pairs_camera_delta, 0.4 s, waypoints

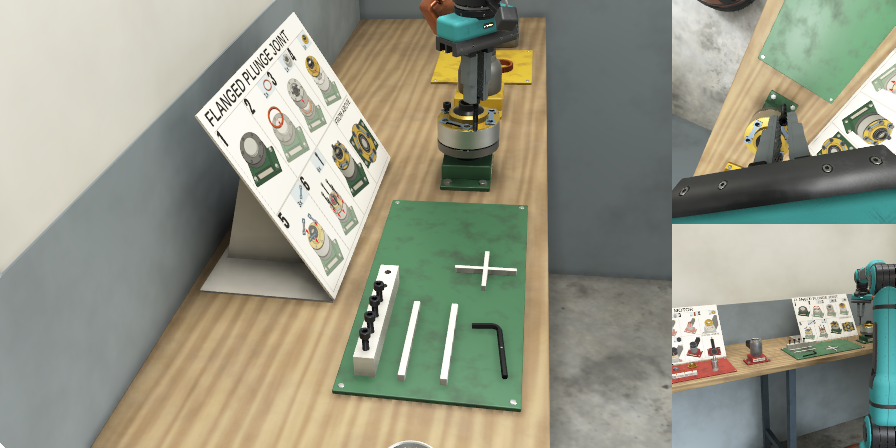R 206 -194 1164, 7 86 51, -85 32 -42, 11. Camera 1427, -8 -85 -51

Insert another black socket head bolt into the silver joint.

position x=+32 y=-41 z=+41 rotation rx=-0.2 ry=-3.2 rz=-2.0 grip=-10
